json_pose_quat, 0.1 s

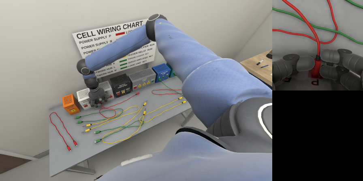R 681 1 49, 0 0 -100, -8 100 0, 8, tips 0 -16 158, 15 13 159, -15 15 160. Base. Head -26 52. Camera 126 -37 827, 56 -27 -79, -44 -90 0
{"arm": {"position": [0.681, 0.001, 0.049], "rotation": [0.002, 0.039, -0.999, -0.002], "gripper": 0.008, "thumb": [0.000, -0.016, 0.158], "index": [0.015, 0.013, 0.159], "middle": [-0.015, 0.015, 0.160]}, "base": [0.000, 0.000, 0.000], "head": [-0.451, 0.899]}

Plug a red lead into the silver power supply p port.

{"arm": {"rotation": [0.003, 0.039, -0.999, -0.002], "gripper": 0.018, "thumb": [0.000, -0.020, 0.158], "index": [0.015, 0.019, 0.160], "middle": [-0.015, 0.019, 0.160]}, "head": [-0.452, 0.899]}
